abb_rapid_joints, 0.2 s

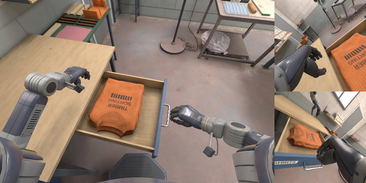R joints 99 79 -142 119 -15 12 60, 313 -176 199, 23 33 -92, 61 69 40, 0, tips 16 41 122, 21 55 124, 4 57 125, -12 59 122, -27 60 109. L joints 83 44 -85 112 41 -62 4, 490 267 260, 19 -1 -98, -95 25 -19, 41, tips 15 -18 124, 21 -75 125, 4 -75 125, -13 -76 121, -28 -78 109. Torso joints 660. Base. Head 0 57. Camera 103 0 776, 54 0 -84, 0 -100 0
T_ROB_R: MoveAbsJ [99.3,79.0,-141.5,119.0,-15.1,11.9,59.8], vmax, fine, tool0;
T_ROB_R: g_MoveTo 0.3;
T_ROB_R: Set_thumb [15.6,40.9,122.4];
T_ROB_R: Set_index [20.6,54.9,124.1];
T_ROB_R: Set_middle [4.3,57.4,124.5];
T_ROB_R: Set_ring [-12.4,58.6,121.8];
T_ROB_R: Set_little [-27.0,60.5,108.8];
T_ROB_L: MoveAbsJ [83.2,43.6,-84.8,112.4,40.8,-61.7,4.2], vmax, fine, tool0;
T_ROB_L: g_MoveTo 41.4;
T_ROB_L: Set_thumb [14.8,-18.5,124.5];
T_ROB_L: Set_index [21.2,-74.8,125.3];
T_ROB_L: Set_middle [4.2,-74.9,125.2];
T_ROB_L: Set_ring [-12.5,-75.8,121.4];
T_ROB_L: Set_little [-27.8,-77.8,109.4];
Set_torso [660.3];
Set_base [0.0,0.0,0.0];
Set_head [-0.1,57.2];

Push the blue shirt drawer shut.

T_ROB_R: MoveAbsJ [104.9,74.6,-144.4,110.8,-19.1,26.5,52.6], vmax, fine, tool0;
T_ROB_R: g_MoveTo 0.0;
T_ROB_R: Set_thumb [16.6,48.9,119.4];
T_ROB_R: Set_index [20.6,49.9,123.1];
T_ROB_R: Set_middle [4.3,54.4,123.5];
T_ROB_R: Set_ring [-12.4,52.6,121.8];
T_ROB_R: Set_little [-27.0,54.5,108.8];
T_ROB_L: MoveAbsJ [90.7,43.0,-87.6,115.8,42.8,-60.6,2.1], vmax, fine, tool0;
T_ROB_L: Set_thumb [14.9,-18.3,124.5];
T_ROB_L: Set_index [21.2,-74.9,125.3];
T_ROB_L: Set_middle [4.2,-74.4,125.2];
T_ROB_L: Set_ring [-12.5,-75.9,121.4];
T_ROB_L: Set_little [-27.0,-77.2,109.4];
Set_head [-0.1,57.1];
